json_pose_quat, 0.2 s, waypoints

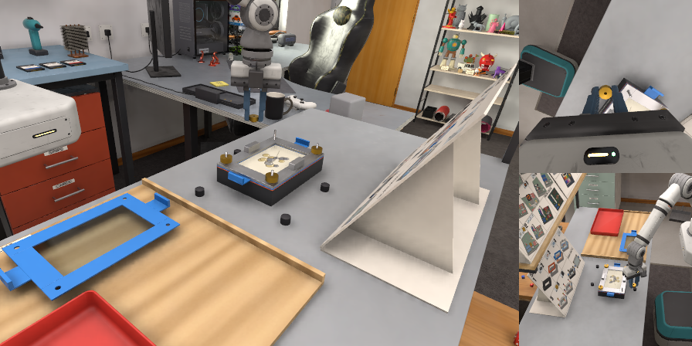R 464 450 91, 0 0 -100, 86 52 0, 22. Base. Camera 881 -238 369, -44 77 -47, 85 52 6
{"arm": {"position": [0.464, 0.450, 0.091], "rotation": [0.000, -0.492, -0.870, -0.001], "gripper": 0.022}, "base": [0.000, 0.000, 0.000]}

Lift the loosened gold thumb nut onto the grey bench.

{"arm": {"position": [0.459, 0.450, 0.069], "rotation": [0.003, -0.691, -0.722, 0.002], "gripper": 0.013}}
